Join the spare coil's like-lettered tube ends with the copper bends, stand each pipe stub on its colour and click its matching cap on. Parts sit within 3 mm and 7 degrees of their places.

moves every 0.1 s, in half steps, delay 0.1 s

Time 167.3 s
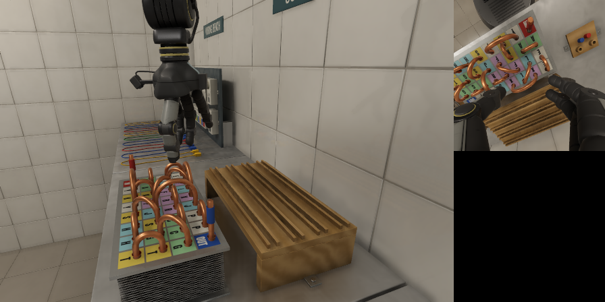C518 R471543394501600504516496599075t500442676i530543678m500541678r470625657e451400304

R471502574498474500500t500510500i500488500m500488500e528508564
R471502574498474502500t500511500i500488500m500488500e526512564
R473504574500474502500t500511500i500489500m500495500e524512567
R473506574500472500500t500512500i500494500m500495500e522512569
R473510574500472498500t500512500i500496500m500497500e521516571
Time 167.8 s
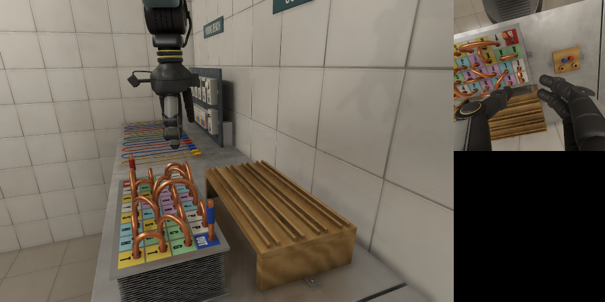C518 R463543414499600503491497600045t500457676i530526678m500525678r470625657e459402321

R473512574498474500500t500513500e519524571
R473514574498474500500t500512499e517526573
R473520572500474500500t500505498i500496499m500495499r500498502e515524571
R475524572500472500500t500502500i500500499m500499500r500500501e513522571
R474530570500472498500t500503500m500501500e509530574
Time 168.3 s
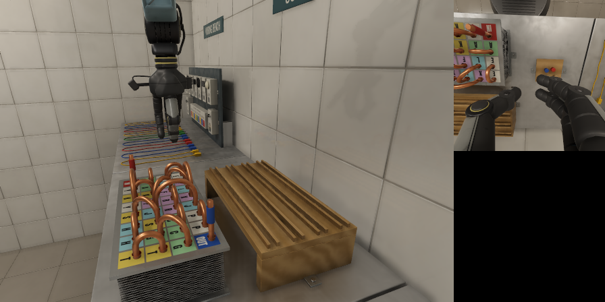C518 R456547433499600501466499594025t500473676i530522678m500522678r470625657e464408341

R474534566500474498500t500506499i500497499m500497499r500498502e507532570
R476542560500476500500t500501500i500501501m500501500r500499500e504538568
R481548553500478500500t500501500r500501499
R485558541500482498500e499546552
R490558531500486498500i500501500r500505496e497550540
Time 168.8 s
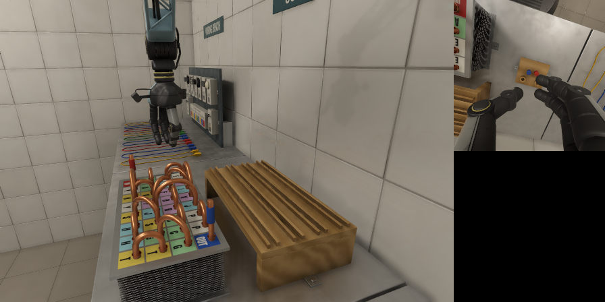C518 R449558450499600500445500583021t500475675i530521678m500520678r470621660e465417360

R491554519500490500500
R495548512500492500500m500501500r500502498
R496542506502494498500
R500530502
R498522498e498520500
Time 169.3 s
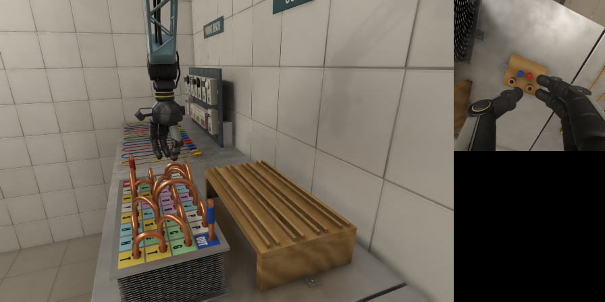C518 R448572456500600499437500578023t500475676i530522678m500522678r470625657e464427369

R500518498500500500500e498520498
R500518500
R502520502
R500520500
R498518498
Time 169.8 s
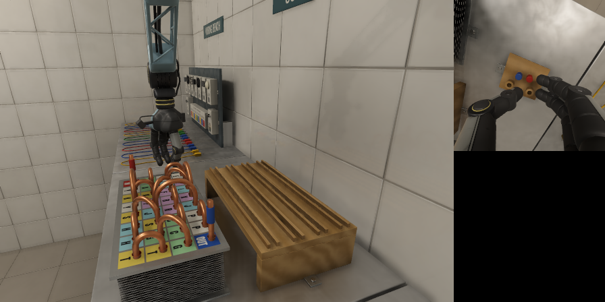C518 R448578456500600500437500577023t500475676i530522678m500522678r470625657e464432370

R500514498
R500512500
hold
R500502500
Rt500501500i500498500m500499500
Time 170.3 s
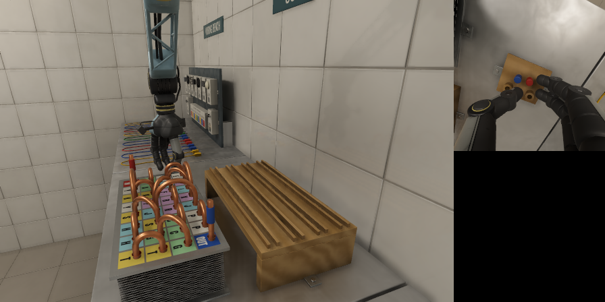C518 R447581456500600500437500577023t500475676i530522678m500522678r470625657e463434371

R500500500r500499501
Rt500506498i500495498m500495498r500496504
Rt500500501i500499500m500501500r500499500
Rt500504499i500496499m500497499r500498501
Rt500499501i500501501m500501501r500502498
Rt500502499i500499500m500499500r500502499
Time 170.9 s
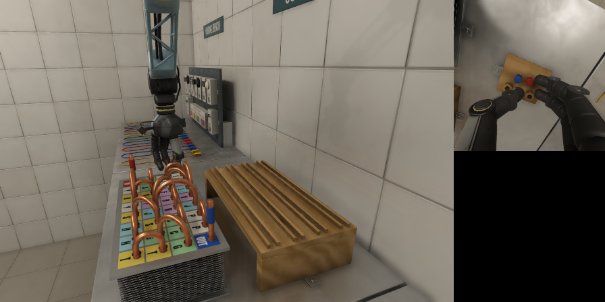C518 R447581456500600500437500577018t500478675i530518677m500520677r470622659e463434371

Rt500499501i500502501m500501501r500502498
hold
R500502500
R500510502
R498520504r500501500e496520504
R498526502e496522500
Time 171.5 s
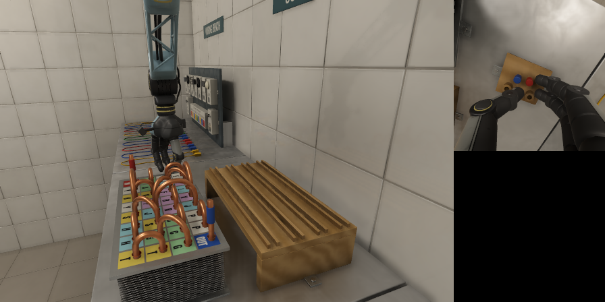C518 R447583456500600500437500577020t500478676i530519678m500521678r470625656e463436372

R500524500e496520502
R502518500
R500512500
R498508500
R500508500
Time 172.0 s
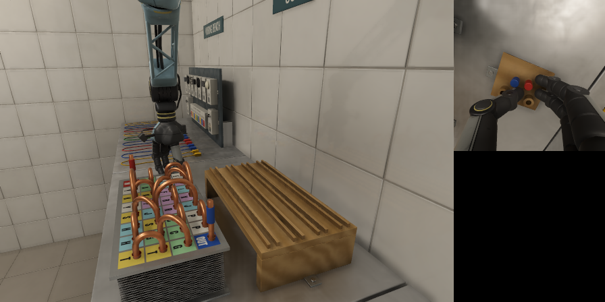C518 R447587456500600500437500577020t500477676i530519678m500520678r470625657e462440372

Ri500501500
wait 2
R500504498t500501499m500499500
R500500498t500502499i500499500m500498500
Rt500505500i500496500m500495500
hold
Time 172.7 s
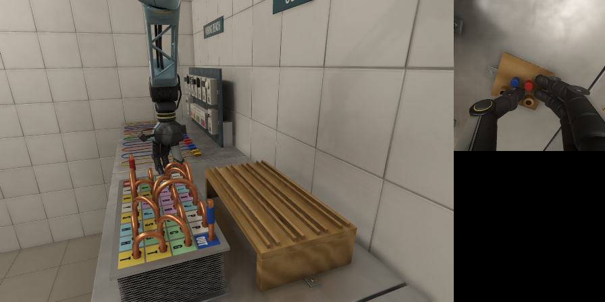C518 R447587456500600500437500577017t500479675i530519678m500520678r470625657e462439373

Rt500504500i500496500m500495500
Rt500505500i500495500m500495500
Rt500505500m500495500
Ri500495500m500495500
Rt500505500i500495500m500495500
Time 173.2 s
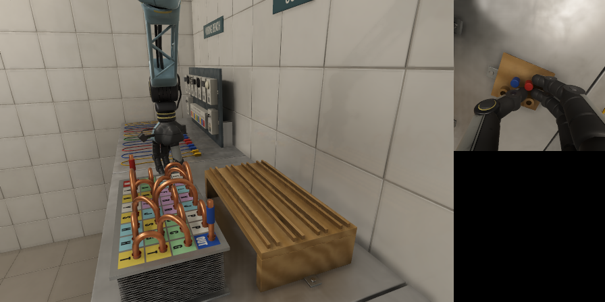C518 R447587456500600500437500577004t500485676i530513678m500512678r470625657e462439372

Rt500505500i500495500m500495500
Rt500505500i500496500
Rt500502499i500499499m500498499r500499501
Rt500503498i500498498r500495504
R498498500t500505497i500496498m500495498r500493506
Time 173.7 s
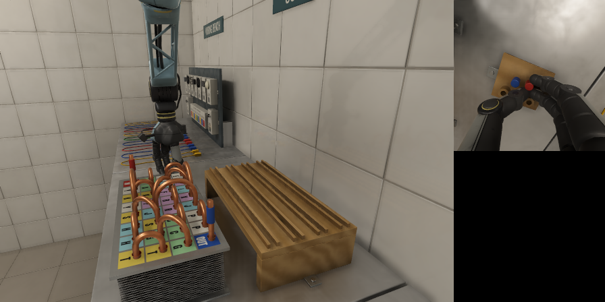C518 R447587456500600500437500577000t500488676i530509678m500509678r470625657e462439372

R498480500t500505498i500496499r500493506
R500460500r500492506e505476490
R499454492500498500500
R499456482r500496503
R494454462500494500500r500495503
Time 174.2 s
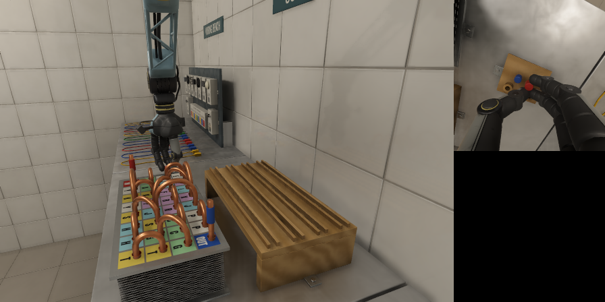C518 R447580455500600500436500577000t500488676i530508678m500508678r470613666e463434370

R490448443500488502500e509448447
R489440425498480502500e508436433
R489434417498476500500r500496502e504430432
R486432413498472500500
R486434413498472502500e495418430
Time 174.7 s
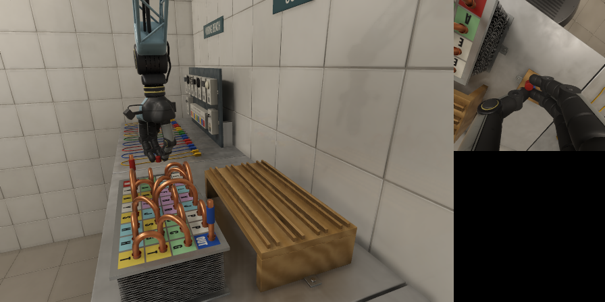C518 R445564437501600500425501566000t500488676i530508678m500508678r470607670e465419356

R484434411498472502500r500499501e489420431
R486432411498472500500e484416433
R486430413498472500500e480410433
R486434413498474502500e474412436
R489442421498480502500e472420442
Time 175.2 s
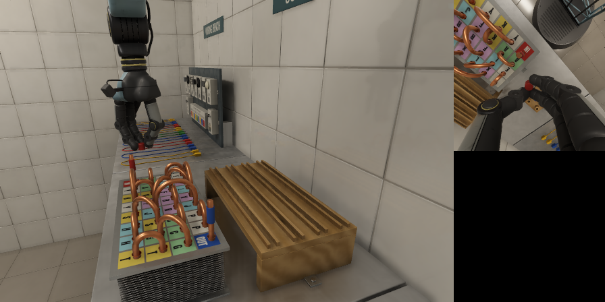C518 R441546414501600500410501544000t500488676i530508678m500508678r470606671e462396337

R490454433498486502500e473436452
R493478454
R496500476498498500500
R499506492
hold
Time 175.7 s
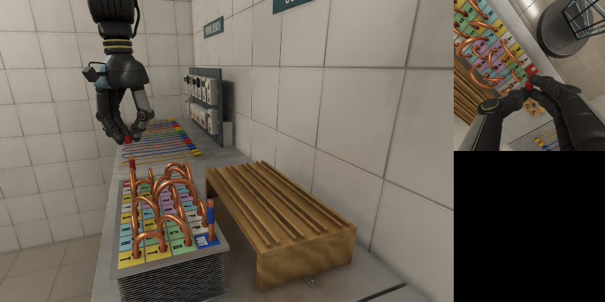C518 R439539400501600499407501535000t500488676i530508678m500508678r470606671e456383325

hold
R500514500
R500526502
R500528502
R500520500
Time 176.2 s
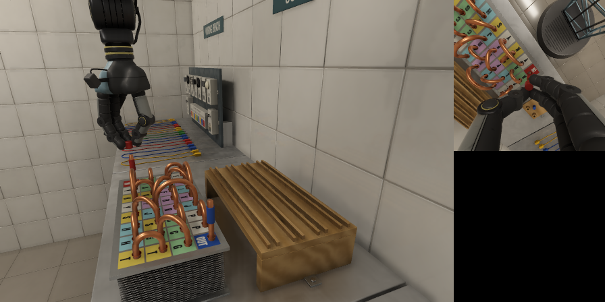C518 R439542400501600499407501536000t500488676i530508678m500508678r470605671e457386326

R498514500
R500512500
R500512500
R500512500
R500510500e502514498
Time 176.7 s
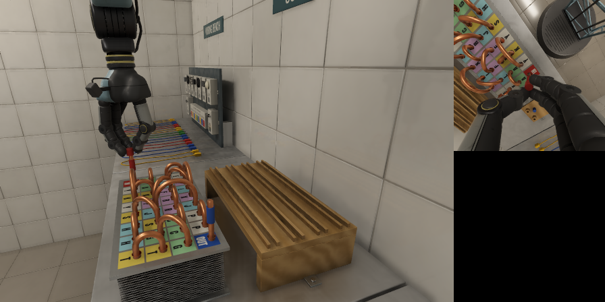C518 R439546400501600499407501536000t500488676i530508678m500508678r470605671e458390327

R500510500e502514498
Re502508498
hold
hold
hold
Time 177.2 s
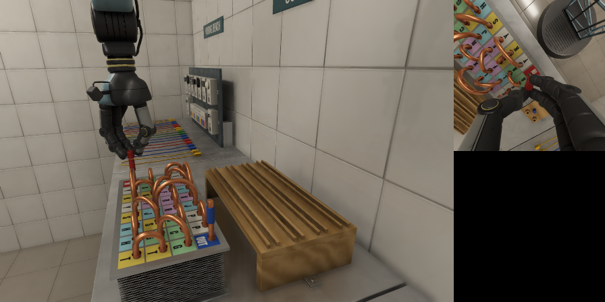C518 R439548400501600499407501536000t500488676i530508678m500508678r470605671e459392327

R500500500
Rt500502499i500500499m500499499r500505497
Rt500497500i500505500m500504500r500513491
Rt500493500i500508500m500508500r500516489
Rt500493500i500508500r500514489
hold
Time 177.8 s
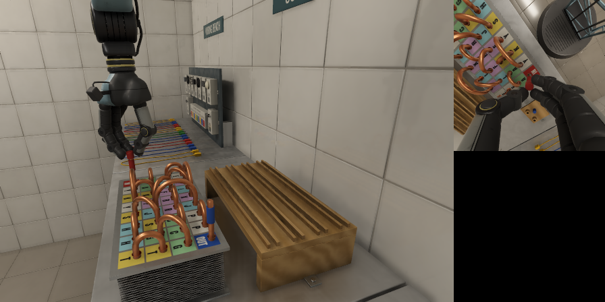C518 R439548401501600499407501536005t500485676i530513678m500513678r470619662e459392327

Ri500502500r500504496
hold
Rr500501499
R500492500
R500484500
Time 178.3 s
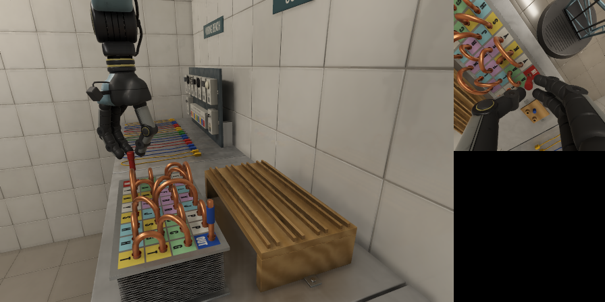C518 R439548400501600499407501536012t500481676i530517678m500516678r470624657e459392327

R498480498
R496480494t500502500i500499500m500498500
R495486488t500505500i500496500m500494500
R495494484
R495500484t500505500i500496500m500494499e495502484
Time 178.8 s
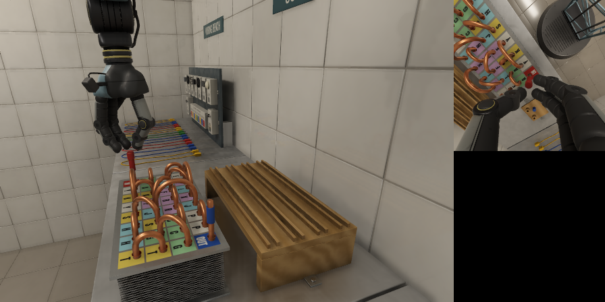C518 R438543398501600499407501536004t500484676i530514678m500512678r470625657e457387325

R495502490t500505500i500496500m500494499e497504488
R498506496t500505500i500496500m500496500e500508496
R500510498t500504500i500496500e502510500
R500514500i500496500e504512502
R500514500t500504498i500498499m500496498r500498502e504512502
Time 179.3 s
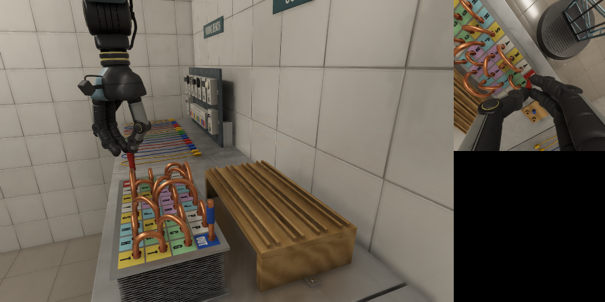C518 R437545397501600499407501536000t500488676i530509678m500509679r470625657e457388323

R500518498t500511495i500494497m500491496r500495505e504518500
R500524500t500518491i500489494m500485493r500493506e504526502
R500530500t500521489i500487494m500481492r500493506e506530502
R500534498r500492506e506532502
Rt500518491i500496498r500492506e506532502
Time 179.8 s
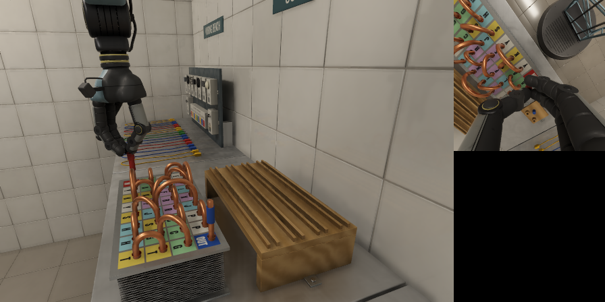C518 R437546397501600499407502535000t500492674i530497672m500510677r470618663e458390324

R500532498i500499500r500492506
R500522498r500492505
R500512498r500492505
R500502500
R500494500t500517492m500482494r500496502
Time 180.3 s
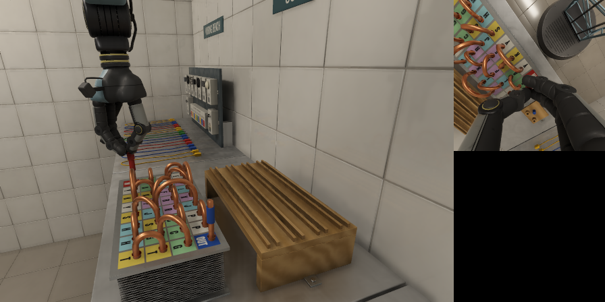C518 R437545397501600499407501536000t500492674i530495672m500510677r470606671e457389324

R500492500t500509495i500506502m500488495r500503498
Rt500494500i500518505m500502498r500514491
Rt500484502i500526506m500511500r500520486
Rt500484502i500522505m500512501r500516487
Ri500513502m500510501r500506495
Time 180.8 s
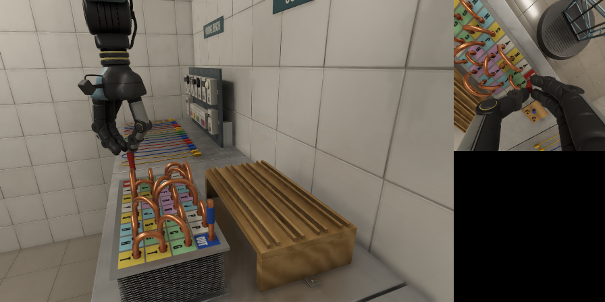C518 R437544397501600499407501536007t500485675i530514677m500515677r470619662e457388324

Rr500505496
hold
R500504500
R500514498e502520498
R502524498e504530498
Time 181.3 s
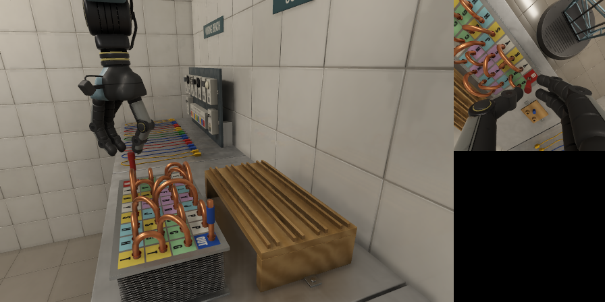C518 R438545397501600499407501536023t500476676i530522678m500522678r470624657e457388324

R502522498
R500516500
hold
R500504502
R500502500
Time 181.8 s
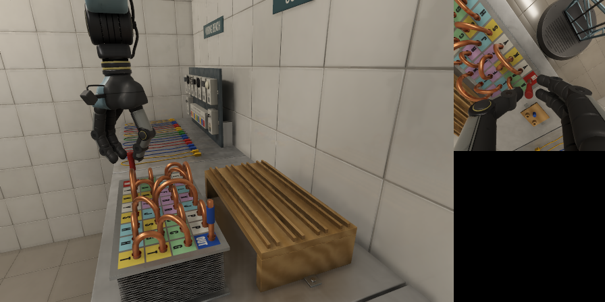C518 R438549397501600499407501536023t500476676i530522678m500522678r470625657e458393324

hold
hold
hold
hold
hold
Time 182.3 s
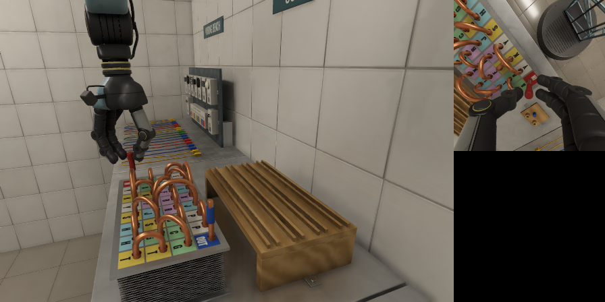C518 R438549397501600499407501536023t500476676i530522678m500522678r470625657e458393324

Rt500504500i500497500m500497500
Rt500506500i500495500m500495500
hold
Rt500506500i500495500m500495500
Rt500503500i500495500m500499500
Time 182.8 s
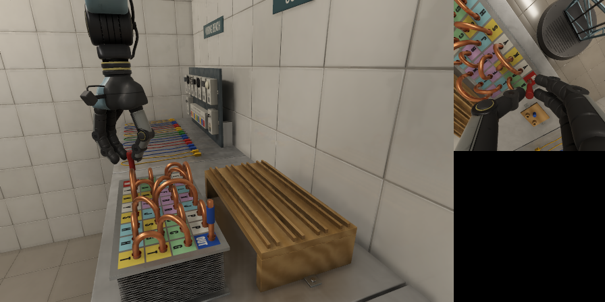C518 R438549397501600499407501536015t500480676i530518678m500519678r470625657e458393324

Rt500500499i500495500
Ri500495500
Ri500495500
Ri500495500
Ri500495500
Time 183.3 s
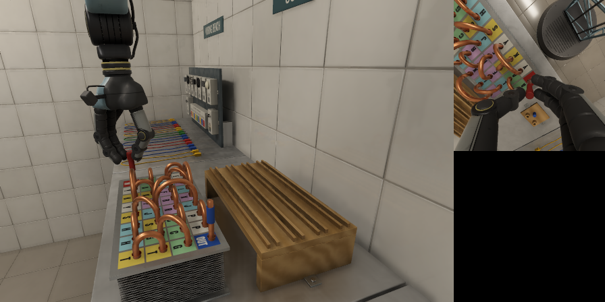C518 R438549397501600499407501536015t500480676i530511678m500519678r470625657e458393324

Rt500502499i500499499m500497499r500499501
Rt500503499r500495504
R500498500i500500499m500496499r500493506
R500494500r500493506
R500492500r500493506
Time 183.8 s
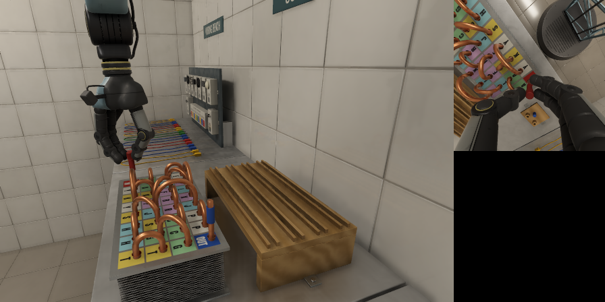C518 R438549397501600499407501536014t500481675i530509677m500518678r470620661e458393324

R500490500r500495504
R500492500r500498501
Rr500501499
Rr500499500
Rr500497502
hold
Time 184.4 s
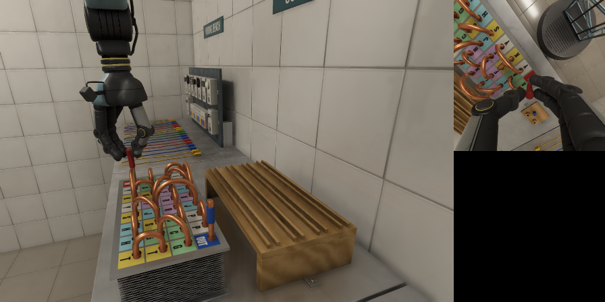C518 R438547397501600499407501536013t500481675i530508677m500518678r470613666e458391324

Rr500497502
R500502500
R500508500
R500512500
R500510500
Rt500501500m500499500
R500502500t500500499m500499500
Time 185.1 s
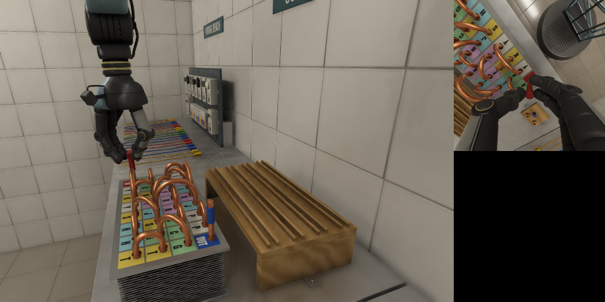C518 R438549397501600499407501536013t500481675i530508677m500518678r470611668e458393324

Rt500499500i500501500m500501500
Rt500499500
Rt500498500i500502500m500502500
Ri500502500
Rt500495500i500506500m500505500r500501499
Ri500510501r500507495
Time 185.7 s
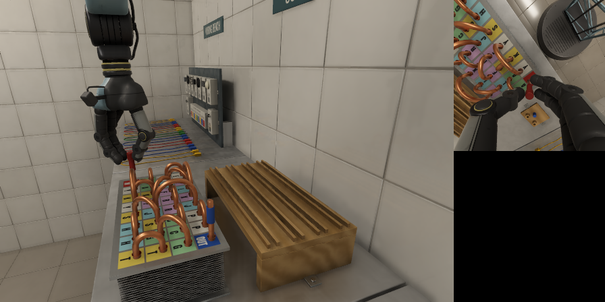C518 R438550397501600499407501536018t500479675i530510677m500520679r470611668e458393324

Ri500511501m500503500r500510492
Rr500511492
Ri500505500r500508494
Rt500500501
R500488500500498500500r500501499
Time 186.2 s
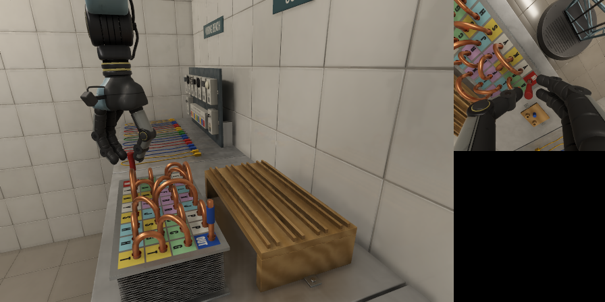C518 R438550397501600499407501536025t500475675i530522678m500523678r470624658e458393324

R500470502e494472496
R501458510500496500500e492464505
R502458524500494500500r500503498e497460518
R507474546500488500500t500503500i500497501m500497500r500503497e507474540
R510500567500482500500t500503499i500499500m500497499r500501499e516502563
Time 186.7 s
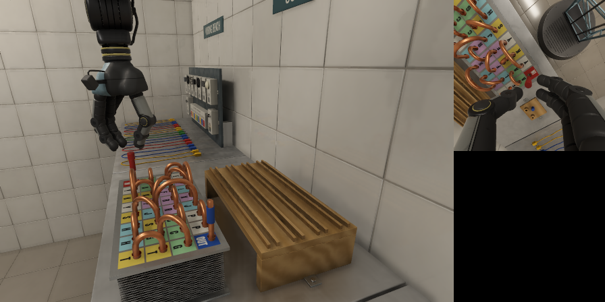C518 R438541400501600499405501532025t500475676i530523678m500523678r470623658e457386326

R513524579500474500500t500502500m500498500r500501499e523526577
R516542585500470500500i500499500m500498500e524544589
R516552587500468502500m500499500e522552591
R514558585500466500500e520556585
R513560583500466500500i500499500e515558581
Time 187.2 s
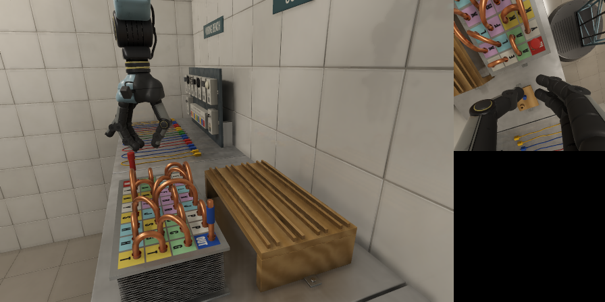C518 R442551422500600499400500506020t500477676i530521678m500520678r470624657e463393346

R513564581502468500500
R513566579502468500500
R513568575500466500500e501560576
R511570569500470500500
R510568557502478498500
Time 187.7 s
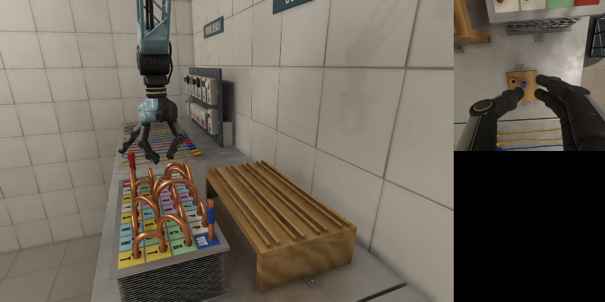C518 R445569443499600499403499475019t500477676i530520678m500520678r470625657e465409369

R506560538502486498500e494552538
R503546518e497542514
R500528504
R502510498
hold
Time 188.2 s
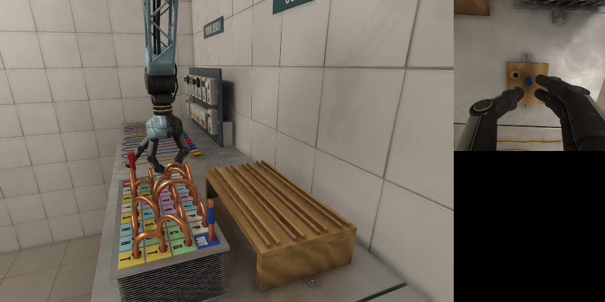C518 R446581450500600499406500467019t500477676i530520678m500520678r470625657e463422379

R500500500
hold
R504494504500502500500
R513480509500508500500
R525480516500516500500
R538492524500526500500e500506498
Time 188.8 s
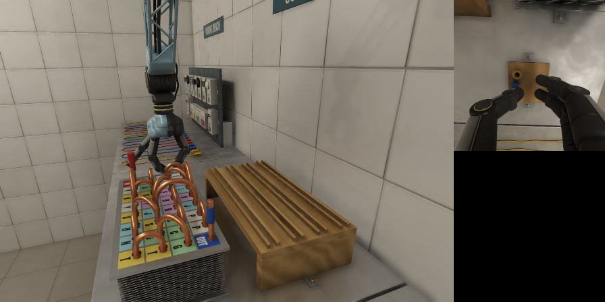C518 R447579451500600500405500469019t500477676i530520678m500520678r470625657e464421379

R536506526500524500500
R523518517
R509518507
R502508502
hold
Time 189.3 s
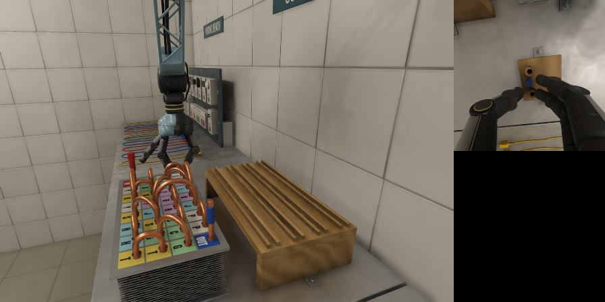C518 R454581456500600499401500483019t500477676i530520678m500520678r470625657e463424381

hold
hold
R498510502
R498520504
R498524504
R500520502e498520500
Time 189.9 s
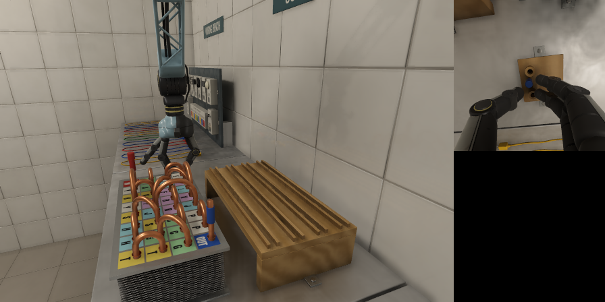C518 R454583456500600499401500483019t500477676i530520678m500520678r470625657e463426382

R502516500
R502512498
R500510500
R500506502m500497500
hold
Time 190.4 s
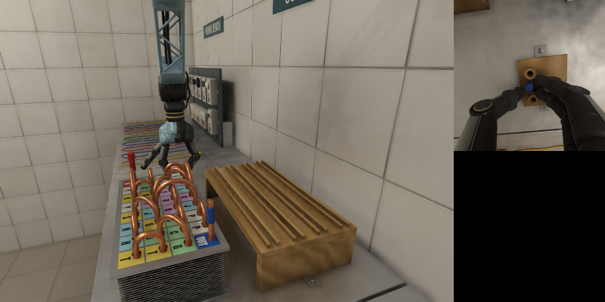C518 R454587456500600499401500483022t500477676i530520678m500522678r470625657e462430382

Rm500496500
Rm500496499
hold
Rm500496499
Rm500495499
R500500504t500502500i500498500m500497499
Rt500506500i500495500m500499500
Ri500495500
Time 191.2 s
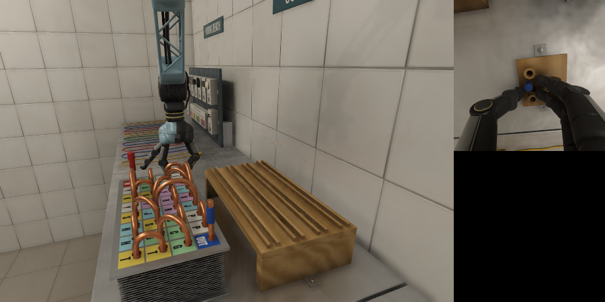C518 R454588457500600499401500483019t500479676i530519678m500522678r470625657e462430382

Rt500506500i500494500
Rt500506500i500494500
Rt500506500i500499500
Rt500506500
Rt500503499i500498499
